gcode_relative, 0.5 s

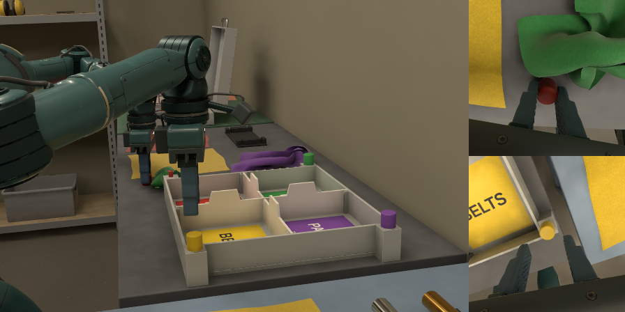R 406 -287 130, 0 0 -100, -18 -98 0, 42. L 358 243 20, -1 0 -100, -18 -98 0, 22. Base. Camera 320 -1067 401, 19 95 -25, 98 -20 -4

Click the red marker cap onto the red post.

T2 G91 G1 X1.5 Y-1.4 Z57.3 A0.0 B0.0 C0.0 S0.0
